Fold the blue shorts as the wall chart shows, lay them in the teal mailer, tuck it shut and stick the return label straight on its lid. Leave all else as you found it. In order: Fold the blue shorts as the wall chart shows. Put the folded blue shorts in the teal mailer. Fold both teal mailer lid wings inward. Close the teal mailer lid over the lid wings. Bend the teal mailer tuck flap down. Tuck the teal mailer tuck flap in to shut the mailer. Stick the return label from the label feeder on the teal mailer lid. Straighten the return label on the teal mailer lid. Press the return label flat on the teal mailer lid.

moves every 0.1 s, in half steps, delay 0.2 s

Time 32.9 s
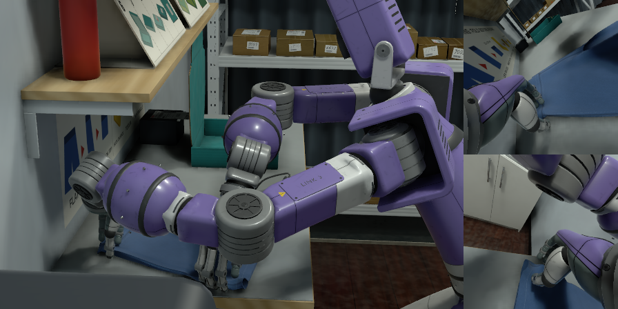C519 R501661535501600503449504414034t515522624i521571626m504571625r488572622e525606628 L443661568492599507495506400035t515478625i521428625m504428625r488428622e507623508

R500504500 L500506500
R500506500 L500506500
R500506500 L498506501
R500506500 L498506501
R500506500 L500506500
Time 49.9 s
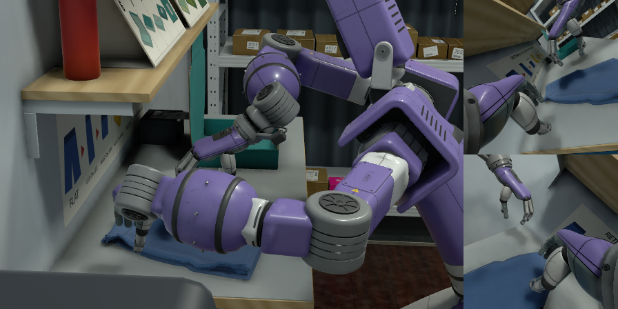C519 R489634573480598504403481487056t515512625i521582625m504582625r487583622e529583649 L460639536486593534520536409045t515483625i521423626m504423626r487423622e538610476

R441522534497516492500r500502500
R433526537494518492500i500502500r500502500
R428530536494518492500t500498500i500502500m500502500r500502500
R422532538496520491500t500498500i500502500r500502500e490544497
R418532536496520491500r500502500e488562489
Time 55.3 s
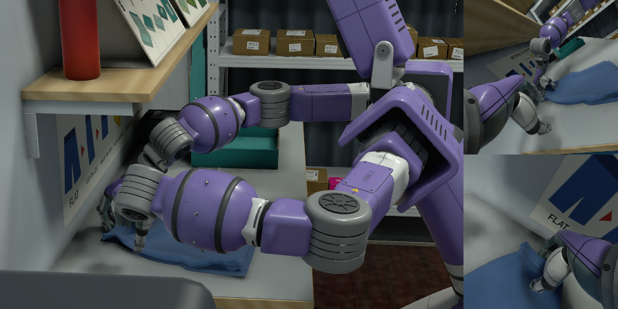C519 R446662592500600500402500520052t514512624i521579625m504579625r487579622e525608640 L460639536486593534520536409045t515483625i521423626m504423626r487423622e538610476

Rt503527493m500491498r500495500
R498506501t501510498i500493499m500494500r500493500
Rt500497502i500497500m500496501r500492500
R500506500t499494503i500499500r500493500
R500508500t499493503i500499500
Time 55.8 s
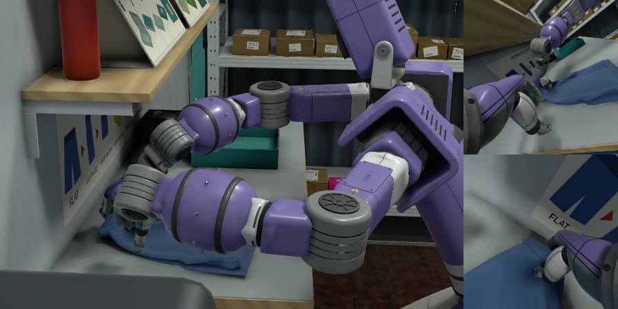C519 R446663592500600500402500520013t517540619i521565624m504569624r487570622e525608640 L460639536486593534520536409045t515483625i521423626m504423626r487423622e538610476

Rt499493503i500500501r500497500
Rt499493503i500501501
R503508500499500498500t499491503i500503501m500501501r500502500
Rt499486503i500506501m500504501r500507500
Rt499483503i500508501m500506501r500510500
Rt499483502i500507500m500506500r500508500
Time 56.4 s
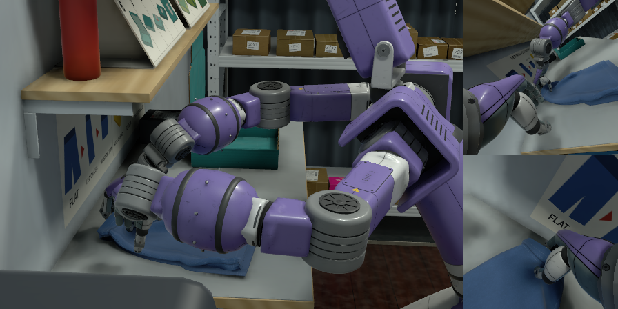C519 R446662592500600500402500520017t516535622i521567625m504568625r487565622e525608641 L460639536486593534520536409045t515483625i521423626m504423626r487423622e538610476

Rt499484502m500506500
Rt499484502
R503508498t499484502
Rt499490501i500498500m500498500r500498500
Rt500501500i500499500m500499500r500496500
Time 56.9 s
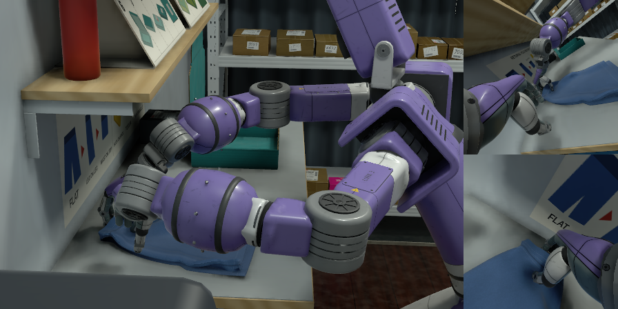C519 R446662593500600500402500520035t515525623i521575625m504576625r487575622e525608641 L460639536486593534520536409045t515483625i521423626m504423626r487423622e538610476

R502508499t501510499i500495500m500498500
Rt501517497i500492499m500496499
R500508500t502522494i500488498m500494499r500499500
Rt502521493i499488497m500493498r500497500
Rt501511497i500492498m500495499r500496500
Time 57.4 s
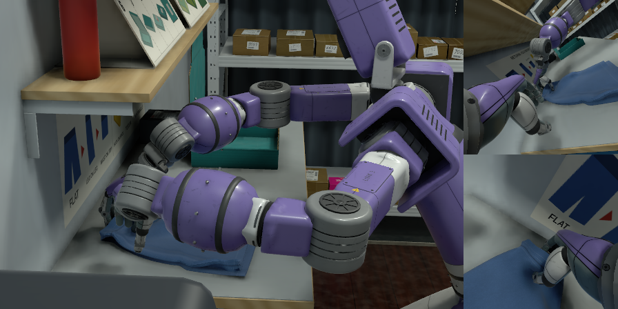C519 R446662592500600500402500520023t515532622i521568625m504572624r487571622e525608641 L460639536486593534520536409045t515483625i521423626m504423626r487423622e538610476

R500506500t501503500i500496499m500497500r500495500
Rt500498502i500498500m500499501
R500508500t500496502i500499500r500497500
Rt500496502
Rt500494502i500500501r500500499
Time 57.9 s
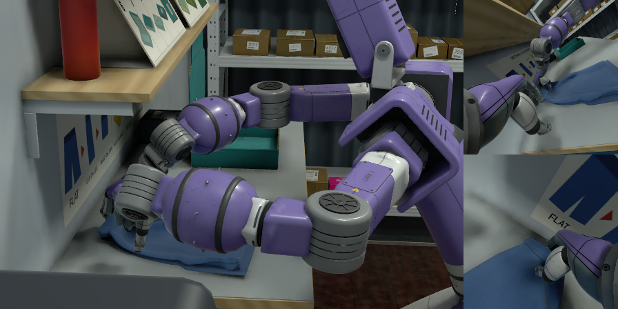C519 R446662592500600500402500520012t516540621i521565624m504568624r487565622e525608641 L460639536486593534520536409045t515483625i521423626m504423626r487423622e538610476

Rt499488503i500501501m500499501
Rt499493503m500501501r500499500
Rt500500501i500498499m500499500r500498500
Rt500506499i500495499m500498500
R501508502t501507498i500494498m500497499r500498500
Rt501513495i500491497m500495498
Rt502516494i499489497m500494498
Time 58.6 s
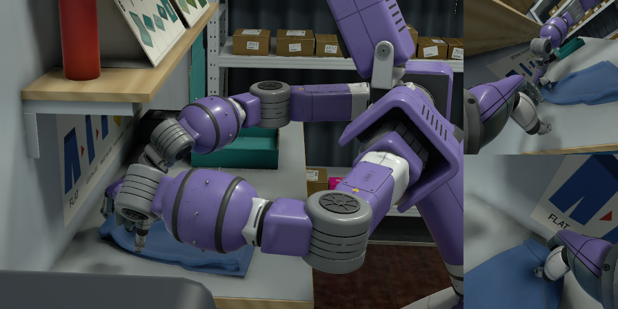C519 R446662592500600500402500520012t516539622i521564625m504567625r487563621e525608641 L460639536486593534520536409045t515483625i521423626m504423626r487423622e538610476

Rt503524489i499485495m500492498
Rt504528484i499481493m500492497r500499500
Rt505530482i499479492m500492497r500498500
Rt505529483i499480492m500493498r500498500
Rt505529482i500479491m501493497r500498500
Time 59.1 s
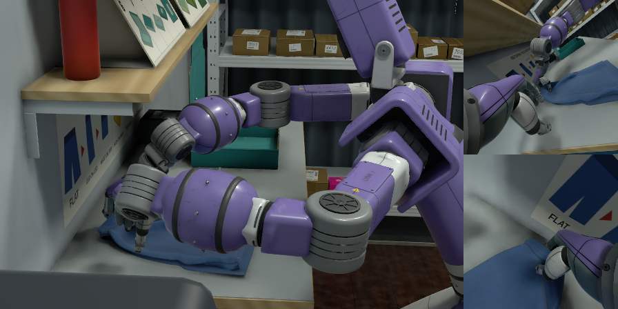C519 R447662592500600500402500520000t516545620i521561624m504560623r487562622e525608641 L460639536486593534520536409045t515483625i521423626m504423626r487423622e538610476

Rt506530482i501478491m501492497r500498500
Rm501491497r500498500
Rt504529482r500498500
Rt504529482i490483493m500490497r500497500
R498508501m500490496
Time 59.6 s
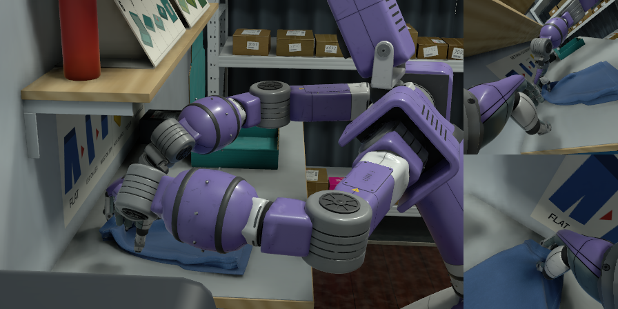C519 R446662592500600500402500520000t516548620i530556623m504560623r487559622e525608641 L460639536486593534520536409045t515483625i521423626m504423626r487423622e538610476

Rt505530482i490482492m500489496
Rt506530481i493479490r500498500
R498508504i496476489m502488495
Rm503486494
hold
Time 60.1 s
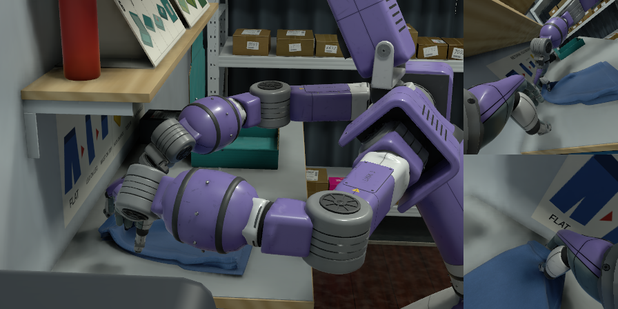C519 R446662592500600500402500520000t511549620i520560625m502561625r487556622e525608641 L460639536486593534520536409045t515483625i521423626m504423626r487423622e538610476

Rt508531480r500499499
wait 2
R503492500501500502500r500499500
R506484501502500506500
R507476500501500509500
R513468498501500509500i496475488
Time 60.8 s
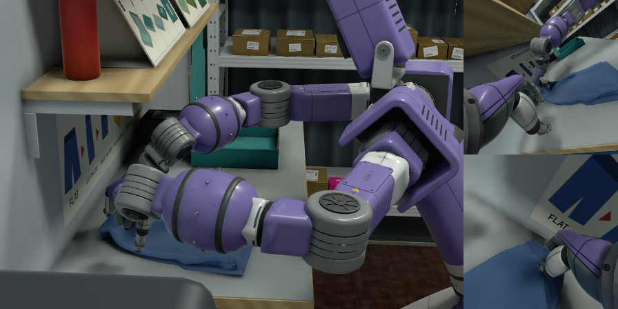C519 R447661592499600500402498520000t513549620i524559625m504561625r487555622e525607642 L460639536486593534520536409045t515483625i521423626m504423626r487423622e538610476

R515466497501500509500
R518468497501500509500
R519468496503500510500
R524472495503500510500
R527474493503500508500
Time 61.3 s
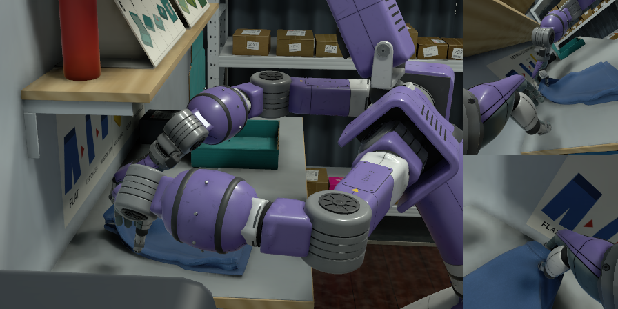C519 R450653592490599502403489520000t512549620i522559625m503561625r487555622e525602647 L460639536486593534520536409045t515483625i521423626m504423626r487423622e538610476

R528476495503500508500
R527480496501500509500
R524484495500500507500
R515490497
hold
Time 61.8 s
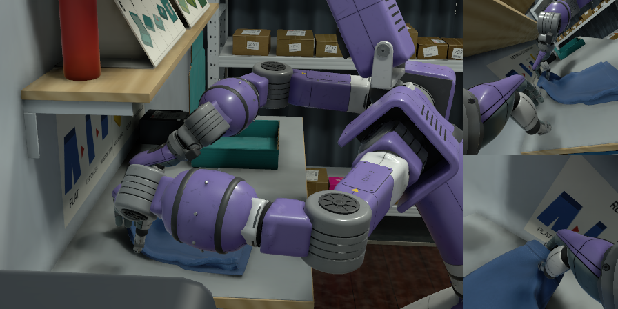C519 R457646590481598504404480520000t512549620i522559625m503561625r487555622e526598651 L460639536486593534520536409045t515483625i521423626m504423626r487423622e538610476

hold
hold
hold
R510496497502500503500e501506504
R519492496502500506500e500506503
R524490495502500506500e501504509
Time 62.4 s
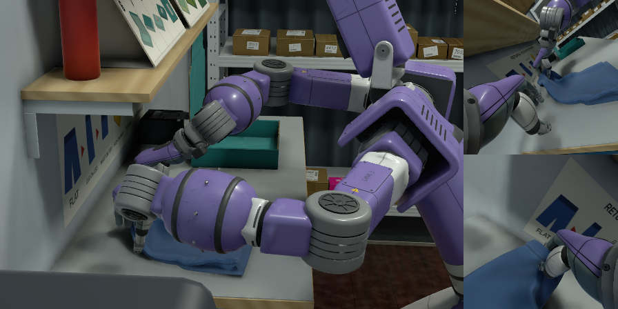C519 R458645590480598504404480520000t512549620i522559625m503561625r487555622e526598651 L460639536486593534520536409045t515483625i521423626m504423626r487423622e538610476

R527490496503500508500e501498504
R530492494503500508500e502494506
R533490494503498510500
R535494495503498510500
R535496495503500510500
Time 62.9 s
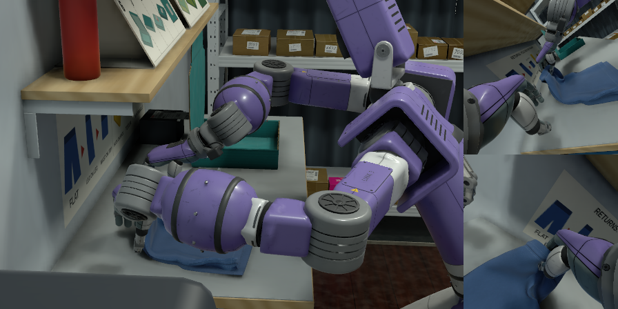C519 R465643589473596506406472519000t512549620i522559625m503561625r487555622e527597653 L460639536486593534520536409045t515483625i521423626m504423626r487423622e538610476

R537498493504500509500
R539500492504498509500
R541504493504498512500
R541510493504500512500
R541514493504500512500e496522491
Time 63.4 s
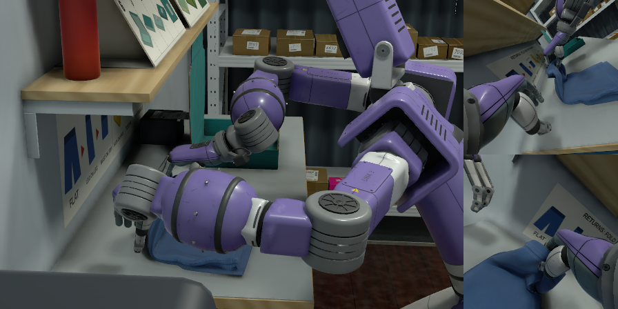C519 R475642587463593508409462517000t512549620i522559625m503561625r487555622e527596653 L460639536486593534520536409045t515483625i521423626m504423626r487423622e538610476

R539516492504498512500e495540493
R537518493504498512500e496544491
R535518495504500512500e496534488
R531520495504500512500e498534487
R527520496503500510500e499538488
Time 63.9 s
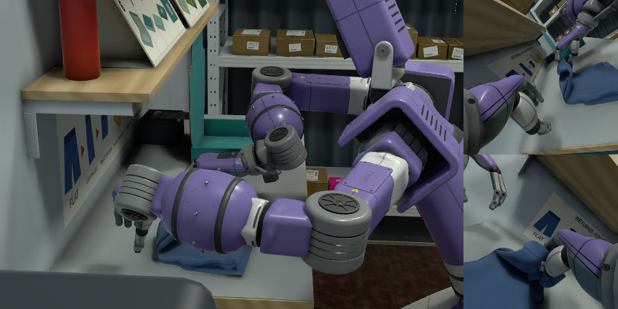C519 R485646585452587511414451514000t512550620i522559625m503561625r487555622e526605651 L460639537486593534520536409045t515483625i521423626m504423626r487423622e538610476

R524522495501500509500e500528486
R521522495501500509500e499510481
R519520496501500509500e498494480
R515520497503500508500e497488478
R512518499502500506500e498490480
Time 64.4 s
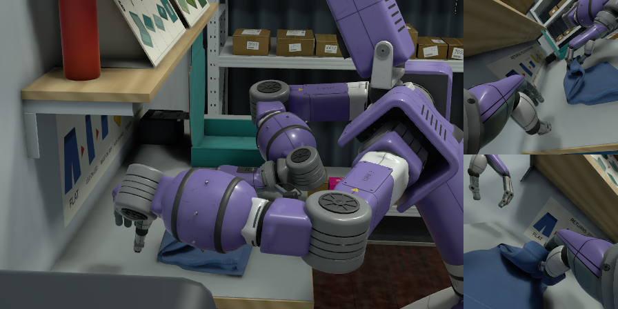C519 R492651584444582512419442513000t512550620i522559625m503562625r487555622e525610647 L460639536486593534520536409045t515483625i521423626m504423626r487423622e538610476

R509516499501500504500e499492481
R504508499
R501502502501502502500
hold
hold
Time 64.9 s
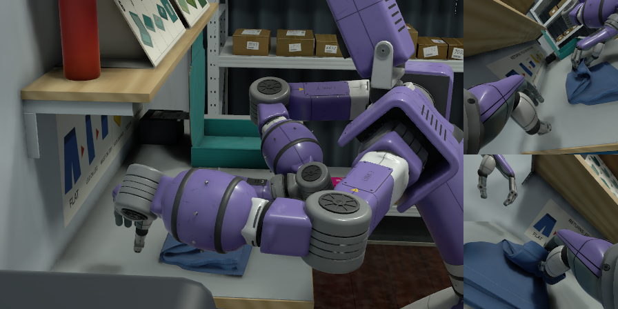C519 R494655584440579513422438512000t512550620i522560625m503562625r487555622e525608643 L460639536486593534520536409045t515483625i521423626m504423626r487423622e538610476

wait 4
R502502499499498498500t508529481i498475488
R503502500498498494500t506517491i498482493m501489496r500501500e501506512
R503500500497500492500t504496501i499494498m501496499r500505500e501510512
R503500500499500491500t503485504i499500500m501498500e502516513
R504502499499500491500t503480504i500504500m501502499r500507500
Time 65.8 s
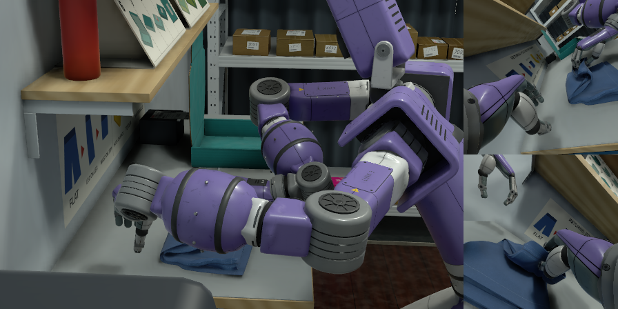C519 R494655584442580512421440513000t512549620i521560626m503562626r487556622e525609644 L460639536486593534520536409045t515483625i521423626m504423626r487423622e538610476

R504502499499500491500t503486503i500502500m501500499r500502500e501512509
R506500498499500491500t501489501i500507500m501506500r500506500e501516509
R509500499497500492500t500498500i500505500m500504500r500503500e503522510
R512502499497500492500t499497500i500509500m500508500r500506500e503520508
R513502498499500491500t499500500m500505500r500503500e503520505
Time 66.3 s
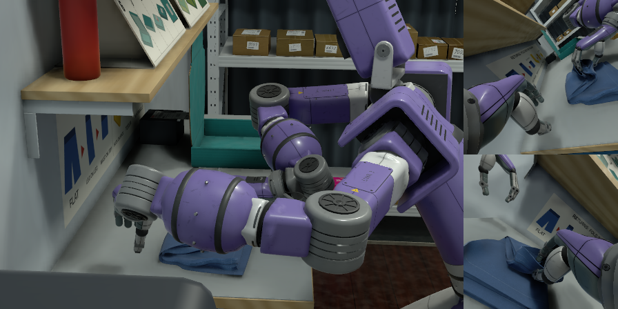C519 R496655583449585511416447514022t516527625i521564625m505564625r487564622e526614647 L460639536486593534520536409045t515483625i521423626m504423626r487423622e538610476

R513502498499500491500t500498500i499505500m500505500r500503500
R515502497497500490500
R517498496499500488500m500501500e498492497
R517496496499500488500i500499500m500499500e498490497
R510498497t500506499m500500499r500498500e499492498
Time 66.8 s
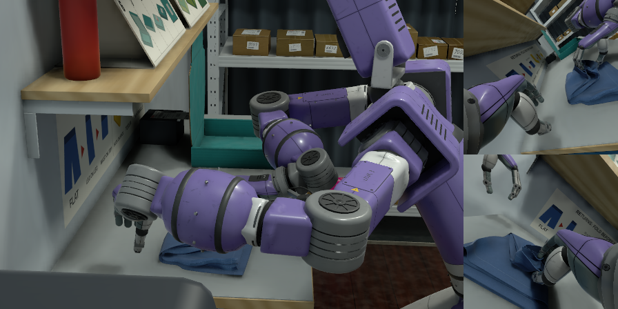C519 R500656583456590509412455515031t515525625i520572625m504572625r487569622e526616647 L460639536486593534520536409045t515483625i521423626m504423626r487423622e538610476

R504500499498500497500t501512497i500494499m500498499
Rt501517495i500491498m500496499
Rt501513496
Rt500506499r500498500
Rt500498501i500501500
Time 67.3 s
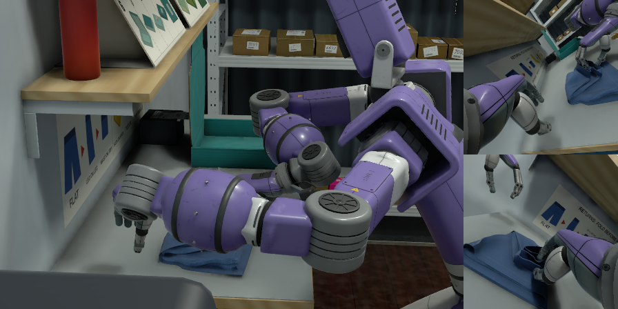C519 R502656582460591508410460515012t516539621i521565624m504568624r487567622e526615647 L460639536486593534520536409045t515483625i521423626m504423626r487423622e538610476

Rt499495502i500502501m500500501r500498500
Rt499494502i500503501r500498500
Rt499495502
hold
Rt500497501i500501501r500499500
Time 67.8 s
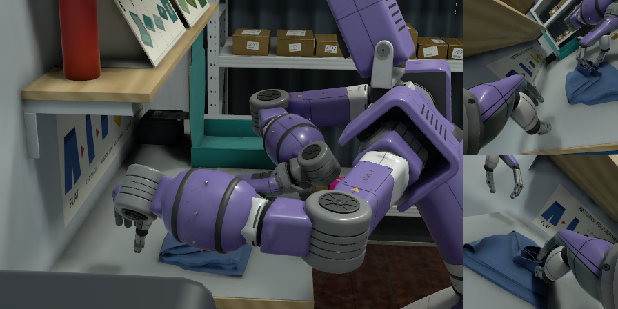C519 R502656582460591508410460515017t515535623i521566625m504567625r487564622e526615647 L460639536486593534520536409045t515483625i521423626m504423626r487423622e538610476

hold
R503498500500500497500
R510494497500500493500t500499501e498488497
R518492497497500490500e498482494
R519488496498500487500t500499500r500499500e498478497
R522484497498500487500e498476497
R522478497497500490500t500497500i500501500m500501500r500502500e498472494
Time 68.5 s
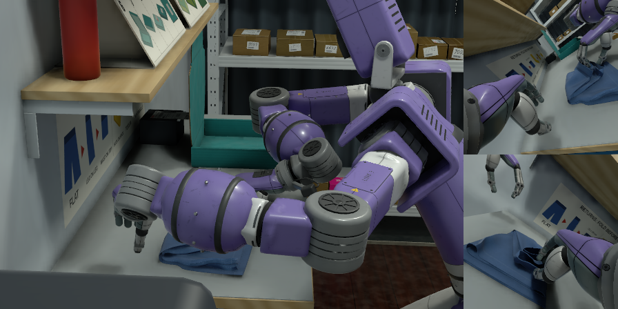C519 R505654582466594507408465516019t515533624i521567625m504567625r487563622e525612647 L460639536486593534520536409045t515483625i521423626m504423626r487423622e538610476

R521472495497500490500t500493500i500502500r500506500e498464494
R517466496497500490500t500490500i500504500m500504500r500509500e499456498
R512460496499500491500t500494500i500503500m500502500r500506500e502448496
R505454497499500491500t500493500i500505500m500505500r500507500e504440502
R495452496499500491500t500496500r500504500e506440508
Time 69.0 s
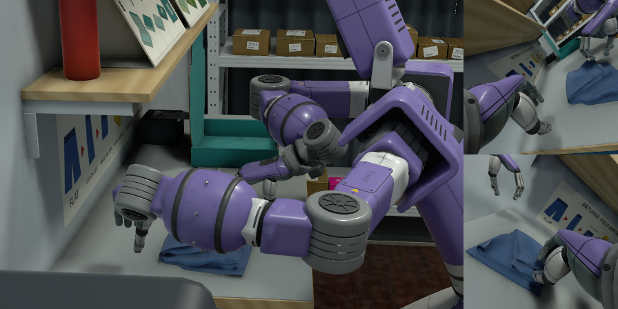C519 R510647580475597505405475516030t515525624i521570625m504570625r487570622e525602646 L460639536486593534520536409045t515483625i521423626m504423626r487423622e538610476

R482454498499500488500t500493500i500506500m500506500r500506500e508442511
R472462498497500490500t500497500i500503500m500503500r500503500e512446514
R464470498499500491500t500494500i500506500m500506500r500506500e512452514
R466478500498500494500e511462512
R480490499
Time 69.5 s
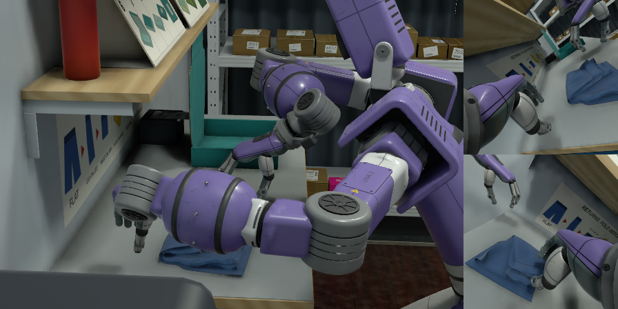C519 R507636580484599503403483517044t515518624i521576625m504576625r487577622e528586649 L460639536486593534520536409045t515483625i521423626m504423626r487423622e538610476

R494498499499500498500
hold
hold
R474502498500500497500t500501500i500499500m500499500r500499500e506480498
R449506497498500494500i500498500m500498500r500498500e506482501
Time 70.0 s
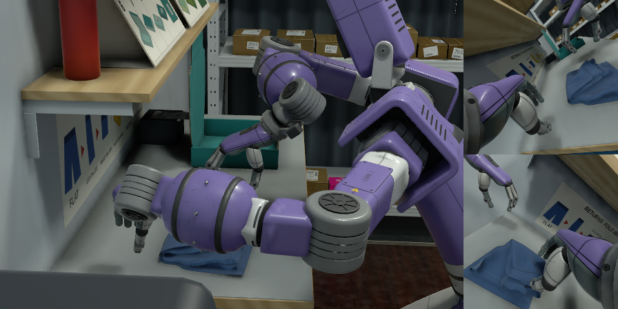C519 R503634579487599503402486517052t515514624i521580625m504580625r487581622e528584649 L460639536486593534520536409045t515483625i521423626m504423626r487423622e538610476

R433512496497502490500t501506500m500499500
R429518496496502488500t500501500m500499500
R427528498496500488500
R430534498496500488500
R438542499498500487500
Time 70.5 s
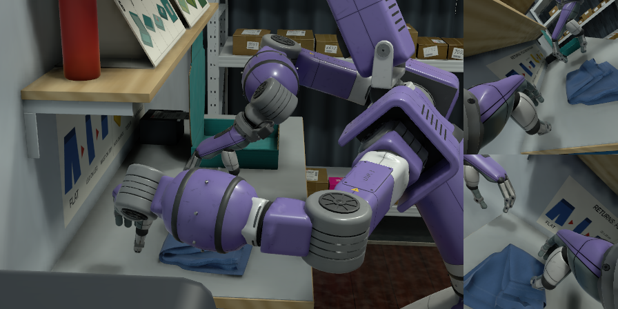C519 R489637579495600501402495518047t515517624i521578625m504579625r487579622e528586648 L460639536486593534520536409045t515483625i521423626m504423626r487423622e538610476

R448548503498500487500
R460550502497500490500e491548491
R470548502497500492500e491552491
R484530502e495536496
hold
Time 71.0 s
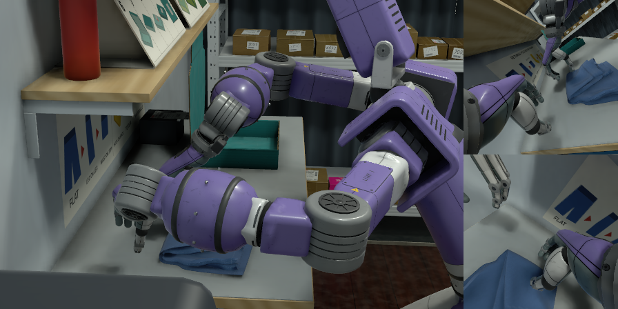C519 R475649579508600499402508518048t515515624i521578625m504579625r487579622e525597645 L460639536486593534520536409045t515483625i521423626m504423626r487423622e538610476

hold
hold
R500516500
R500530500
R500534500
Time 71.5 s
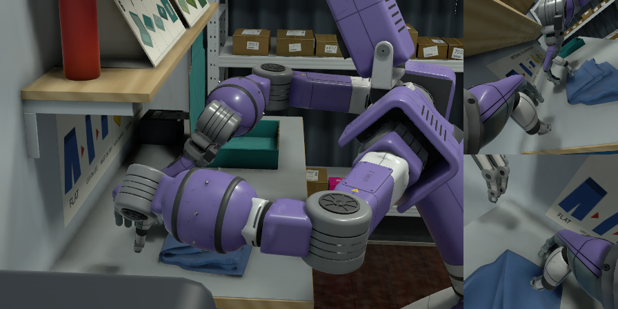C519 R474652579508600498402508518048t515515624i521578625m504579625r487579622e525599645 L460639536486593534520536409045t515483625i521423626m504423626r487423622e538610476

R500532500e498528497
R500522500e499526498
hold
hold
R500500500499500498500
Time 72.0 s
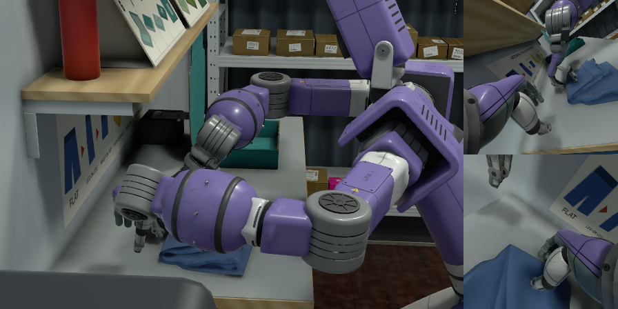C519 R473659579508600499402508518048t515515624i521578625m504579625r487579622e525604645 L460639536486593534520536409045t515483625i521423626m504423626r487423622e538610476

hold
hold
hold
R500502500
R500504500
R500506500
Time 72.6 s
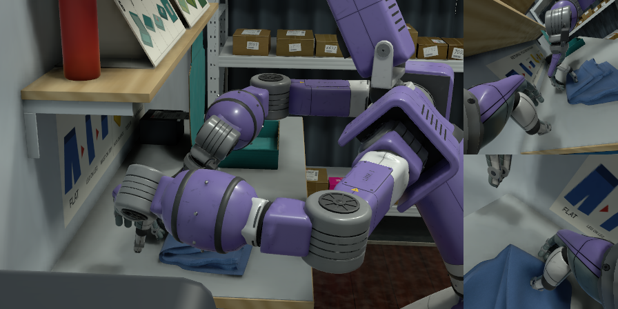C519 R474659579509600498402509518048t515515624i521578625m504579625r487579622e525605645 L460639536486593534520536409045t515483625i521423626m504423626r487423622e538610476

R502508499
R502508499
R500506500
R500506500
R500506500
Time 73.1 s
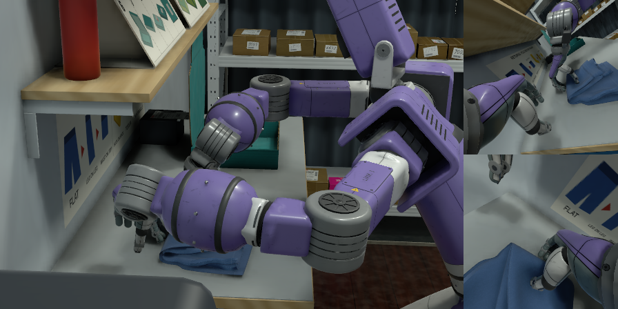C519 R474661579509600498402509518048t515516624i521578625m504579625r487579622e525606645 L460639536486593534520536409045t515483625i521423626m504423626r487423622e538610476

R500506500t501500501
Rt501501501i500498500m500498501r500498500
R503504500t501505500i500497500m500499500r500494500
R504504499t500502500m500498500r500498500
R504506499t500505499i500497499m500498499r500495500
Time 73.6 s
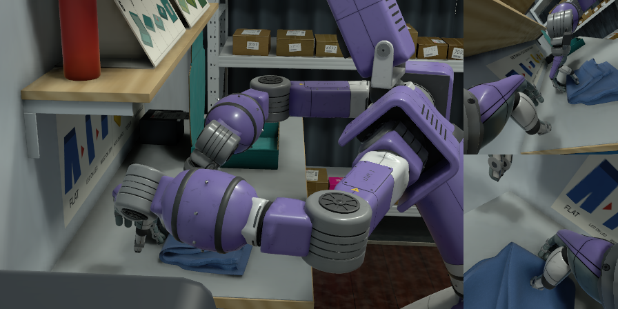C519 R474662579509600498402509518045t515517625i521577625m504577625r487577622e525606645 L460639536486593534520536409045t515483625i521423626m504423626r487423622e538610476

R504506499t501513498i500493499m500495499r500496500
R504504499t501500500i501500500m500499500r500498500
R503504500t502512498i500494499m500497500r500497500
R501506502t503526493i500486497m500493499r500497500
R503506500t505538485i499478494m500488497
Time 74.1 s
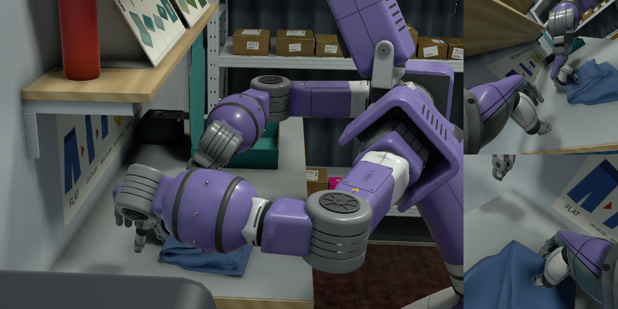C519 R475662579509600498402509518035t515523624i521572625m504574625r487572622e525606645 L460639536486593534520536409045t515483625i521423626m504423626r487423622e538610476

R503504500t504534485i499481494m500488497r500496500
R504504499t502516494i500487497r500494500
R504504499t501508498i500489497m500495499r500494500
R504504499t500503500i500491498m500496500r500494500
R504506499t500499502i500493499m500497501r500495499
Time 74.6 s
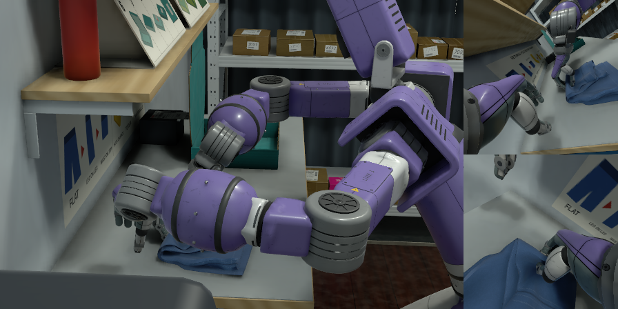C519 R476662578508600498402509518004t517545619i521563624m504565623r487565622e525606645 L460639537486593534520536409045t515483625i521423626m504423626r487423622e538610476

R507506500t500497502i500494499
R507506500502500499500t499496502i500495499m500498500r501497499
R507506500t499496502r501497500
R506506498t499497501i500494499m500498499
R508506497t500502500i500492498m500497499
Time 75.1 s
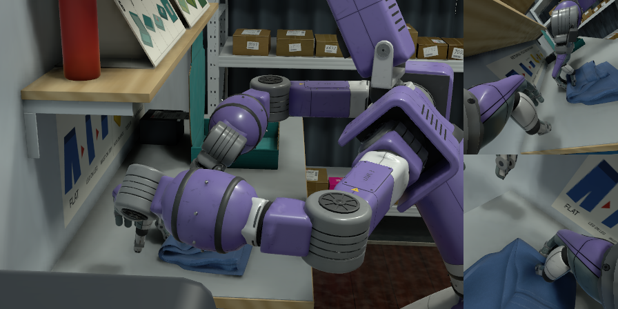C519 R477662578508600499402508518006t517542621i521563625m504564625r488561622e525606646 L460639536486593534520536409045t515483625i521423626m504423626r487423622e538610476

R509506499t501510496i499488496m500494498
Rt502520491i499482493m501491497
R506506498t503527485i499477490m501489495
R506506498t504528484i499476490m501489495r500498499
R506506498t504529483i497475489m500488495r500497499
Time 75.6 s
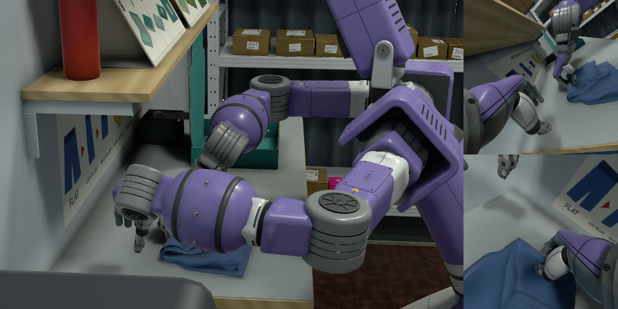C519 R478662578508600499402508518003t517544620i523562625m504562625r488560622e525606646 L460639537486593534520536409045t515483625i521423626m504423626r487423622e538610476

Rm500487495r500496499
R504506499t502529482
Rt504529482i500473488m501487495r500497500
hold
hold
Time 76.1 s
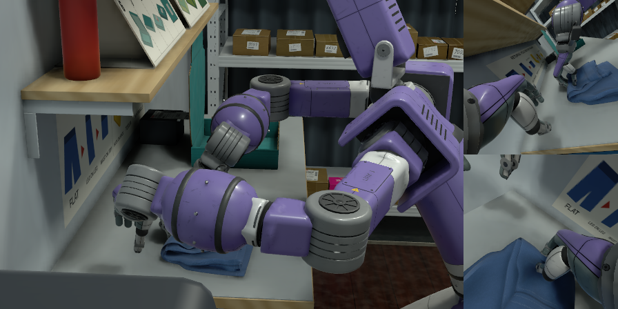C519 R478662578508600499402508518001t517545620i519562625m504561625r488557622e525606646 L460639536486593534520536409045t515483625i521423626m504423626r487423622e538610476

Rt504530482i501472488
Rm501487494
hold
Ri500471487m501486494r500497499
R500498500500500500500
R503492500
R507486500t504531481i500471487
R507474500
R509466499499500498500r500498500
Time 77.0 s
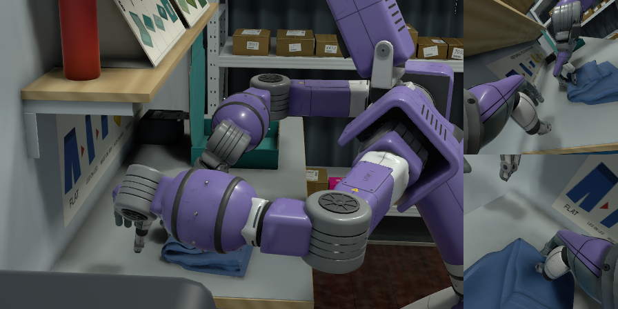C519 R479660578508600499402508518001t517545621i520562626m504560625r487556622e525605646 L460639536486593534520536409045t515483625i521423626m504423626r487423622e538610476

R510460497
R513456498m500486494
R515456497r500498499
R518456497
R519460496t503532480i498470486
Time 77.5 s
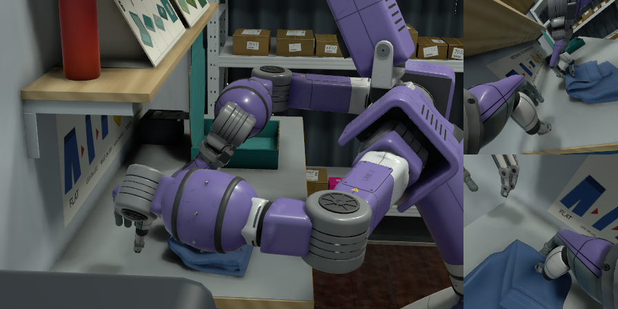C519 R482649578509600498402509518001t518545621i521562626m503560625r487555622e525599647 L460639536486593534520536409045t515483625i521423626m504423626r487423622e538610476

R522462497
R524464495e504468499
R522466497t503533480m502486493r500498500e506458498
R519472496e507466500
R518478497
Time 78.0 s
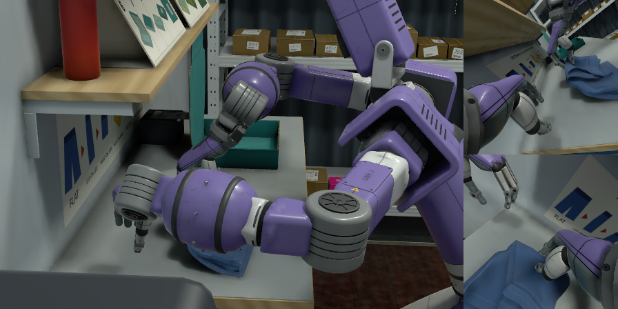C519 R488639576508600498402509518001t518544621i522561626m503559625r487554622e527591647 L460639536486593534520536409045t515483625i521423626m504423626r487423622e538609476

hold
hold
R500500500
hold
hold
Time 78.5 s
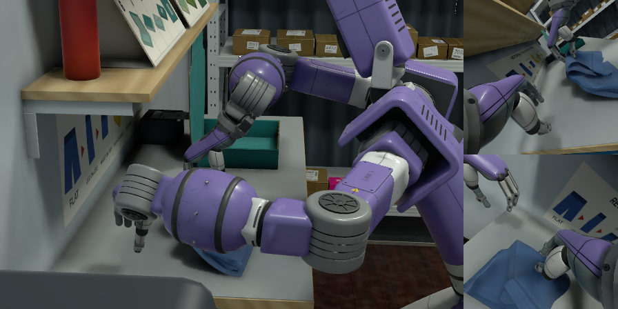C519 R490636576509600498402509518001t518545621i522562626m503560625r487554622e527588647 L460639536486593534520536409045t515483625i521423626m504423626r487423622e538610476

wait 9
R502492499500500497500e503490500
R504486499499500496500e505478497
R506480498500500493500e506476498
R506476498499500491500e507474495
R508474497499500491500e509468496
R509472499499500491500t503533479e511464495
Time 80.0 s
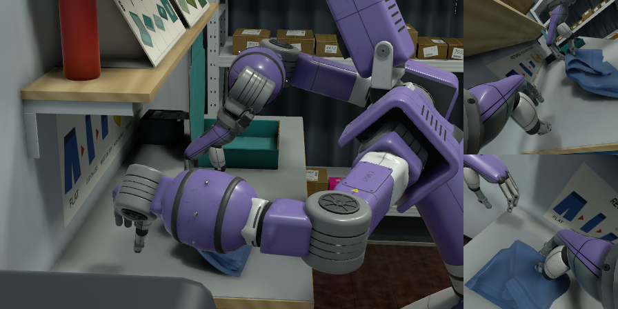C519 R491633576513599498402513518001t518545621i522562626m503559625r487554622e528583646 L460639536486593534520536409045t515483625i521423626m504423626r487423622e538610476

R507468500497500490500e508472494
R506468498499500488500
R506470498499500488500
R506472498497500490500e508478494
R506472501497500490500e510474497
